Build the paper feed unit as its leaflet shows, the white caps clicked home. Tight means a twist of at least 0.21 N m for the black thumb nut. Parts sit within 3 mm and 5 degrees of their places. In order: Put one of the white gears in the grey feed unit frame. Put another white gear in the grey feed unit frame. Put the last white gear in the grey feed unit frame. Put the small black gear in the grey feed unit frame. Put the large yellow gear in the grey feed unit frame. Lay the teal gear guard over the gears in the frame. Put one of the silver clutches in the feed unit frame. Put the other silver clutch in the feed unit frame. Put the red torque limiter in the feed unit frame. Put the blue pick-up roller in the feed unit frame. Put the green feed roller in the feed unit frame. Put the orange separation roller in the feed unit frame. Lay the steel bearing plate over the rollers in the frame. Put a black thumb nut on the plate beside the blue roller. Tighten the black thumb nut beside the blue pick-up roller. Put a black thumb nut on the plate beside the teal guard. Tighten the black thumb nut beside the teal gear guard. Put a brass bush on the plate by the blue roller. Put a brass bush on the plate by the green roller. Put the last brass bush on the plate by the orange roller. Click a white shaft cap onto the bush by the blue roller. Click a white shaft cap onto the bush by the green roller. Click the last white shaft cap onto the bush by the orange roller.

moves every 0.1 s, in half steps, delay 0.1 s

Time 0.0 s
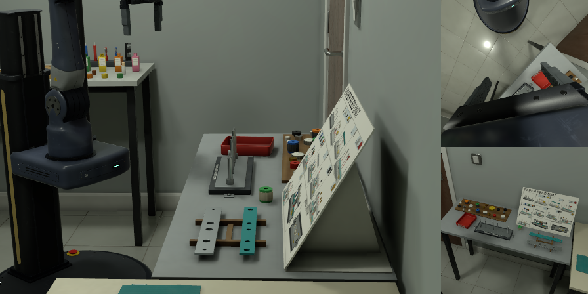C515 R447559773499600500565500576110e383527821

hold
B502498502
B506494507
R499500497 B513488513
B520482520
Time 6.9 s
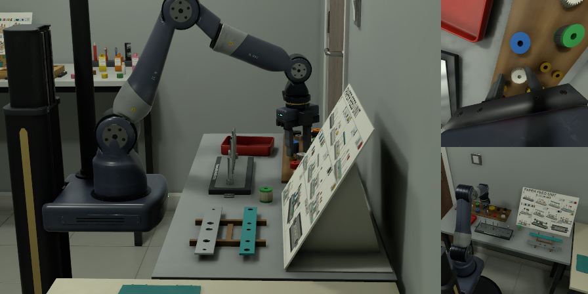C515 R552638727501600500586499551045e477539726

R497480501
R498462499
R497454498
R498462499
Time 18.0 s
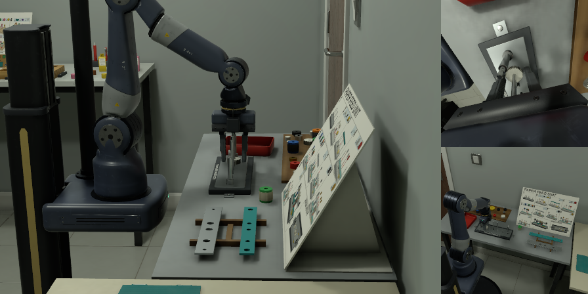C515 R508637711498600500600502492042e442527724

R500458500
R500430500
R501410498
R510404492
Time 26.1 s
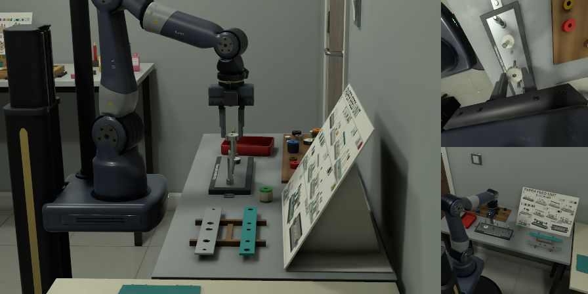C515 R507617696499600500600501492032e434527725

R500526500
R498538499
R498544499
R500550500
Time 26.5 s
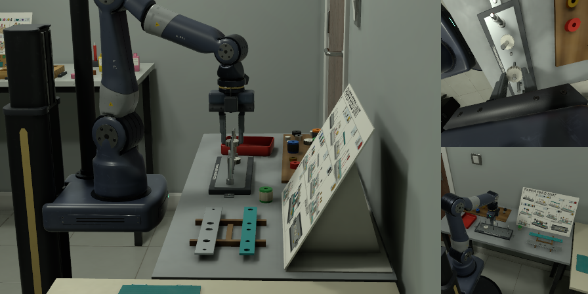C515 R507622696499600500600501492032e436527724

R500550500
R500544500
R500536500
R500526500
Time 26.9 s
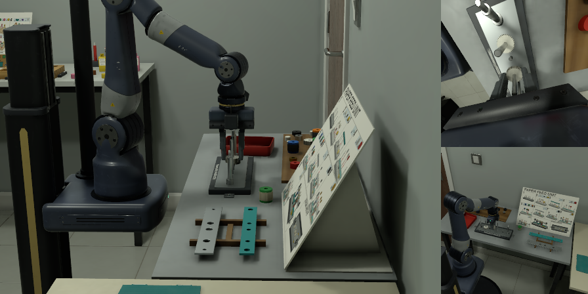C515 R507632696499600500600501492032e441527722

R498516499
R498506499
hold
R500500500
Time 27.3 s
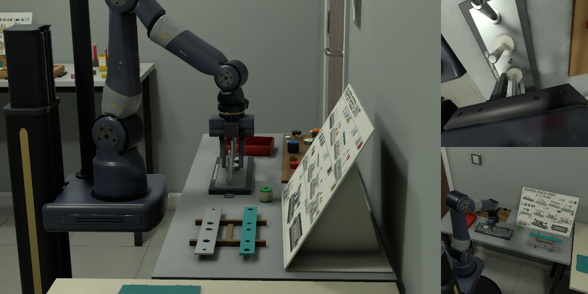C515 R506636696499600500600501492032e443528721

hold
R500500500500500500513
hold
hold
hold
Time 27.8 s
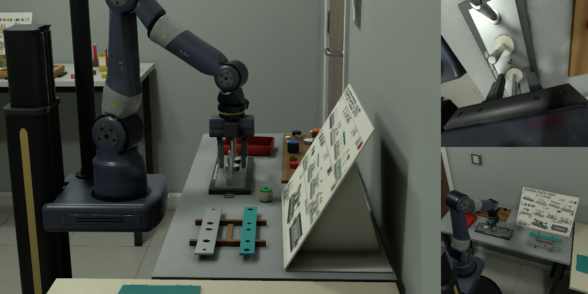C515 R507636696499600500600501492045e443528721

R498496499
R498482499
R500464500
R500438500
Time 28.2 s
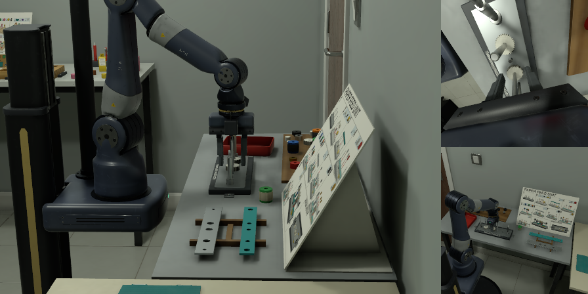C515 R506634696499600500600501492045e442527721

R500418500
R506408506
R516412520
R540442548
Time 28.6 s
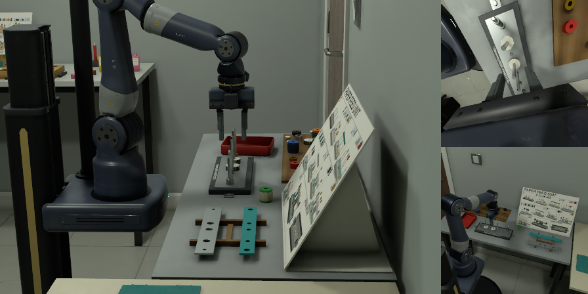C515 R508616697499600500600501492045e435527725

R566476574
R582502590
R585516596
R585528596
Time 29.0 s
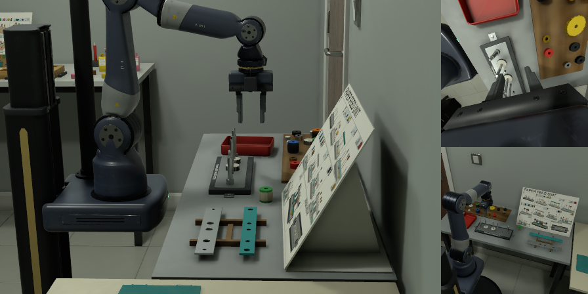C515 R522611713499600500600501492045e440527724

R587534597
R585536596
R584536595
R582536594
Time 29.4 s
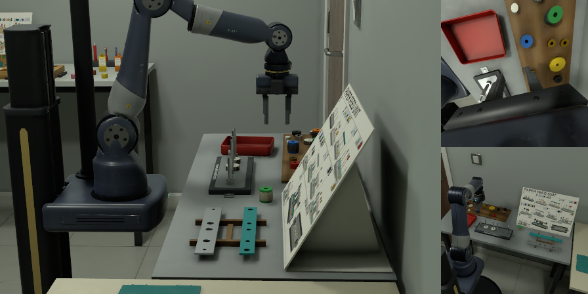C515 R540618734498600499600502492045e459531727

R580536590
R571534582
R563530572
R551522557
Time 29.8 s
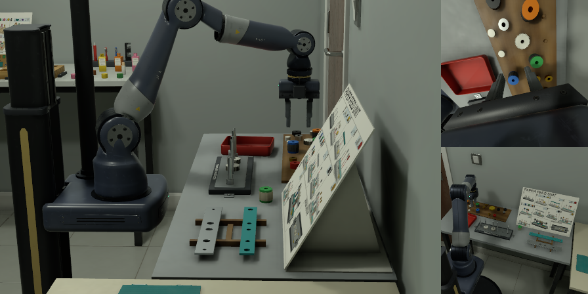C515 R556625753498600499600502492045e477539735

R540518545
R527512532
R517508518
R508502510
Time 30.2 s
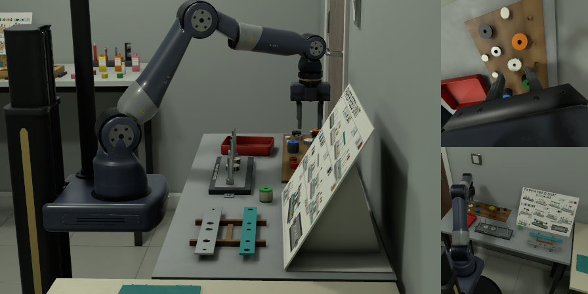C515 R564629762499600499600501492045e486546740

hold
hold
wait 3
R498498496
hold
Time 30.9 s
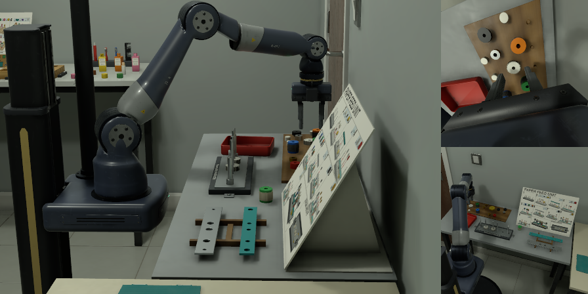C515 R565629763499600500600501492045e487547741

R497498498
hold
hold
R498512499
R496526499
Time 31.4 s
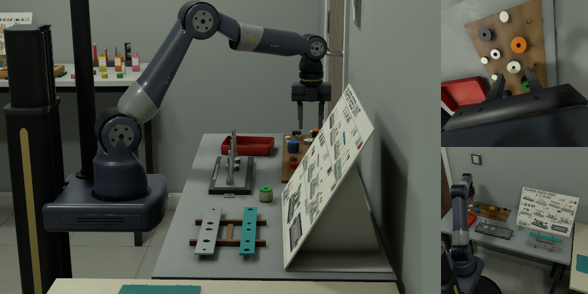C515 R565629763499600500600501492045e487547741

R496536499
R496536499
R497528501
R497516501
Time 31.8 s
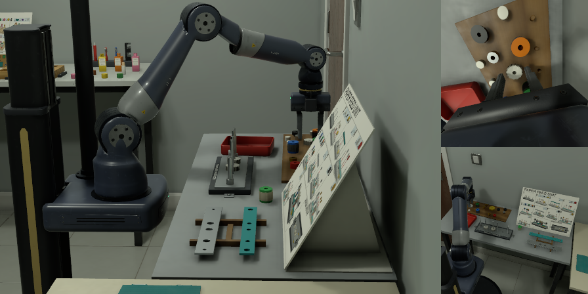C515 R564637763499600500600501492045e488548741

R498508499
hold
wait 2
R498498499500500500460
R498498499500500500460
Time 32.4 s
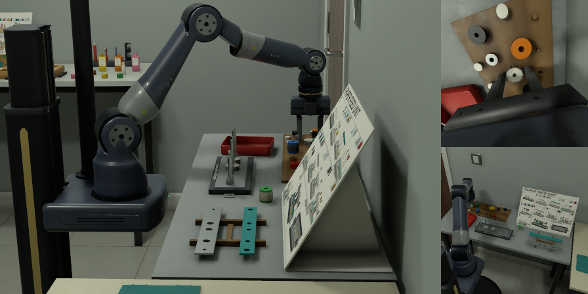C515 R564639763499600500600501492045e489549742

R498498499500500500460
R498498499500500500466
hold
hold
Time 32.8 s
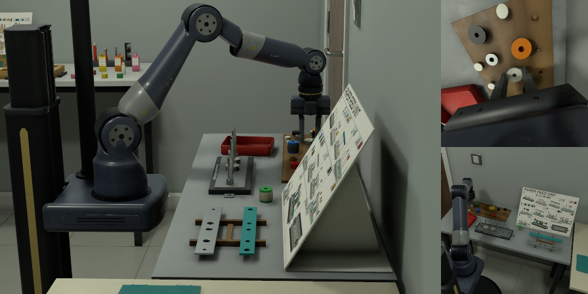C515 R564639763499600500600501492032e489549742

R498488499
R498470499
R494448491
R484428480
R465424455
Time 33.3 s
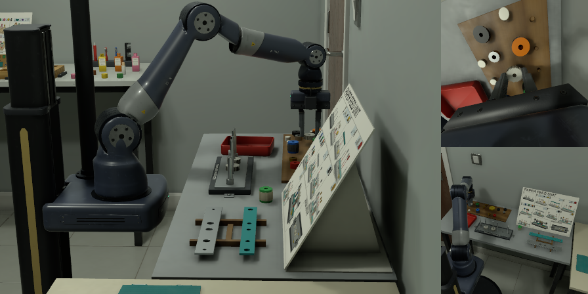C515 R564633763499600500600501492032e487547741

R439440425
R421458401
R416468395
R415472392
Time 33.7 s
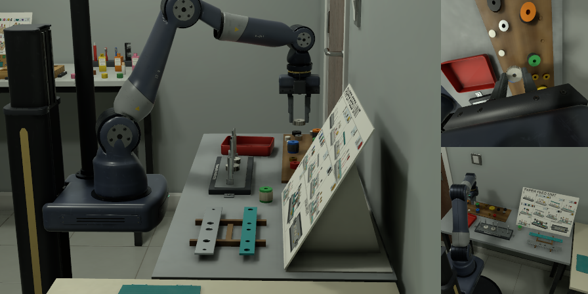C515 R553620748499600500600501492032e473537733

R415474392
R415474392
R415474392
R417476393
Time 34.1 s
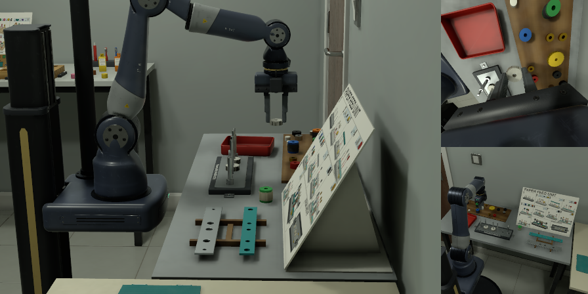C515 R535614725499600500600501492032e454530726

R419478394
R423486399
R429494408
R440500423
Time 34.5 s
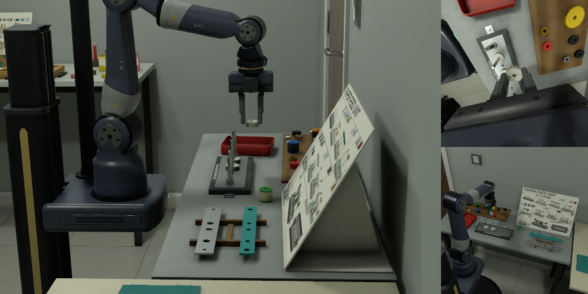C515 R517610703499600501600501492032e439527724

R451504437
R466510456
R481514474
R492512487
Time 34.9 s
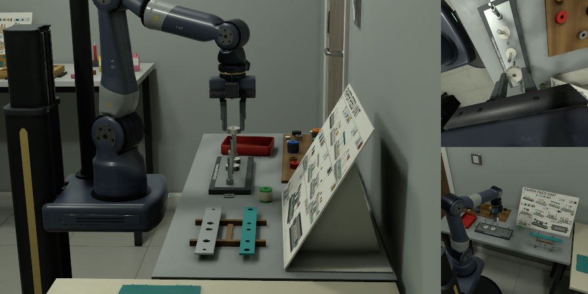C515 R507611689499600501600501492032e435527724

R496506495
hold
hold
hold
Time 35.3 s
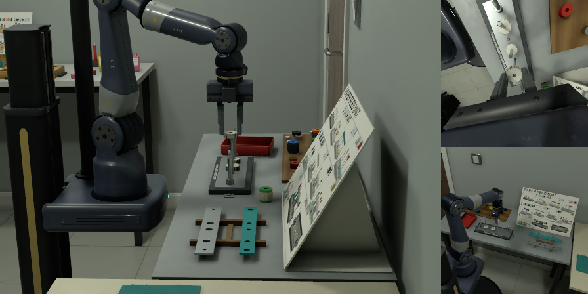C515 R506613688499600500600501492032e435527724

hold
R500500500
R502502501
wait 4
R501504498
R501506498
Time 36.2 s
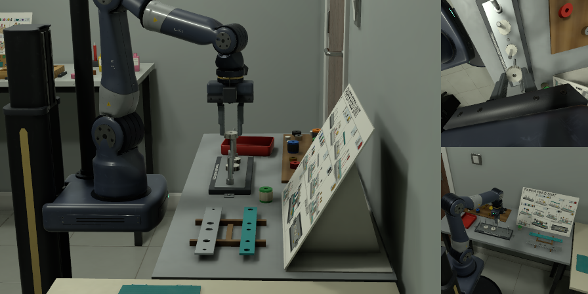C515 R506613688499600500600501492032e435527724

R500506500
R500506500
R500506500
R498506499
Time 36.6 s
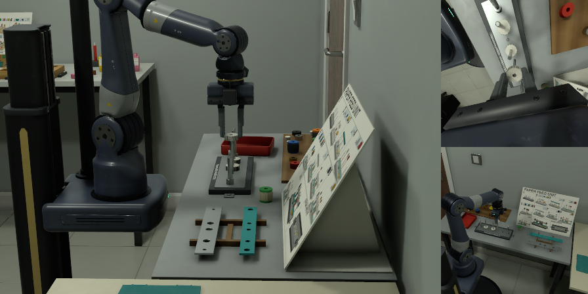C515 R506614688499600500600501492032e436527724

R498506499
R500506500
R500506500
hold
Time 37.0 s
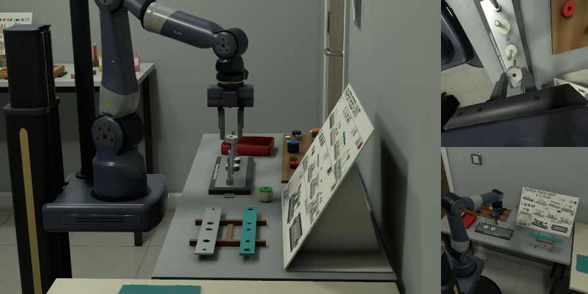C515 R506616688499600500600501492032e436527723

hold
hold
R500512500
R500526500
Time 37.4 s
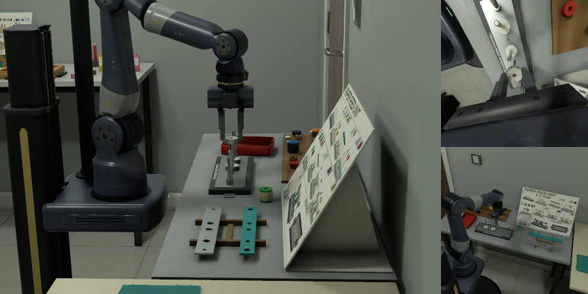C515 R506616688499600500600501492032e436527723

R500540500
R498546499
R498550499
R500550500
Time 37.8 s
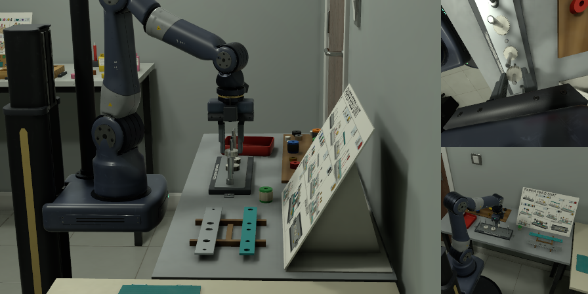C515 R506625688499600500600501492032e439527722

R500544500
R500538500
R500526500
R500518500
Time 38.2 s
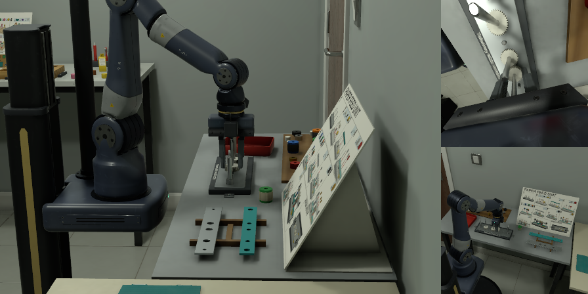C515 R506635688499600500600501492032e444528719

hold
hold
hold
R498500499500500500510
hold
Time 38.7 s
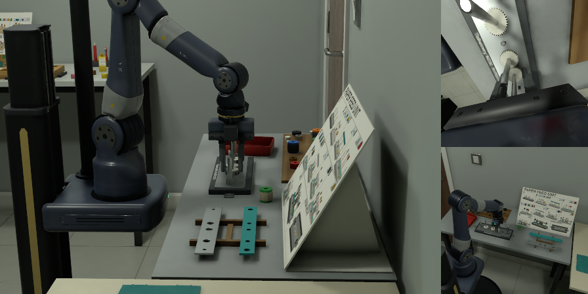C515 R506636688499600500600501492032e445528719

hold
hold
R500490500
R500472500
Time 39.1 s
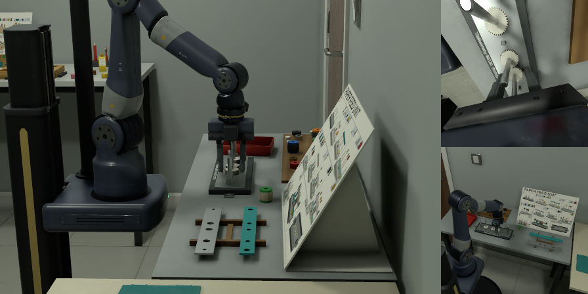C515 R506636688499600500600501492042e445528719

R500446500
R500418500
R507404500
R521406501
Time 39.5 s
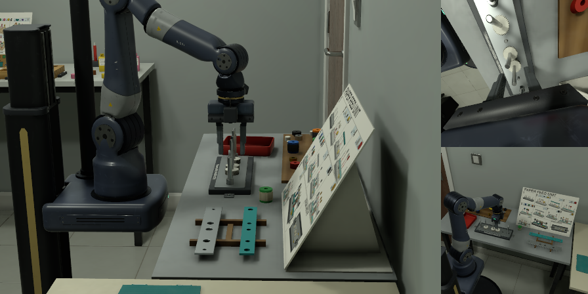C515 R506622688499600500600501492042e440527722

R552434501
R593478501
R621516501
R633536501
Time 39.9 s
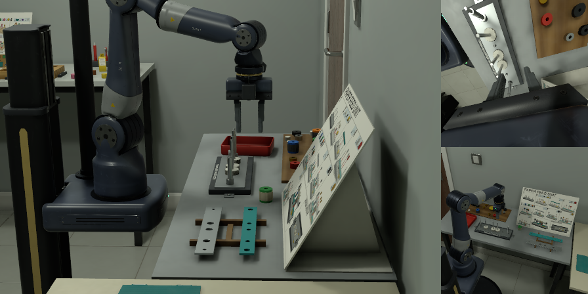C515 R521612688499600500600501492042e444528720

R633544501
R630548502
R623546502
R609540502
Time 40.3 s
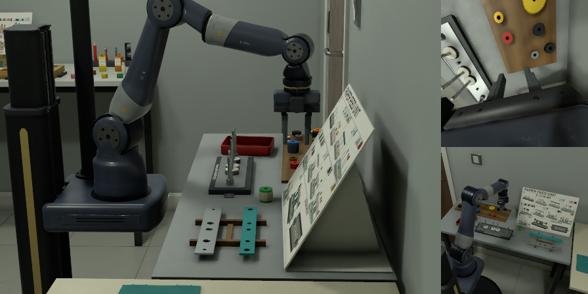C515 R549621688498600500600502492042e470536713

R593534501
R575528502
R555520500
R538514501
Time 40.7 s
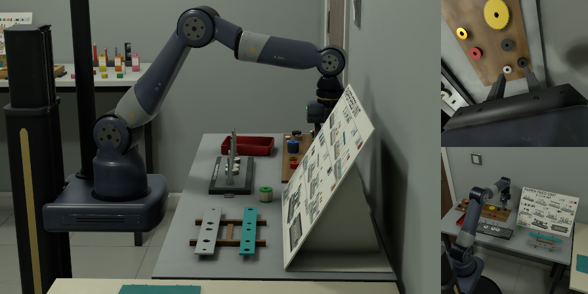C515 R568628689498600500600502492042e488548710

R521506501
R507502500
hold
hold
hold
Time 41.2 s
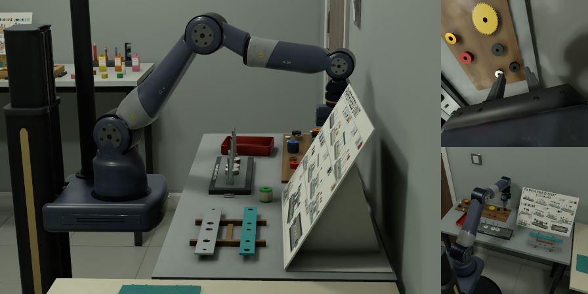C515 R572630689498600500600502492042e493552710

hold
hold
R497496501
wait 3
R498512499501500498492
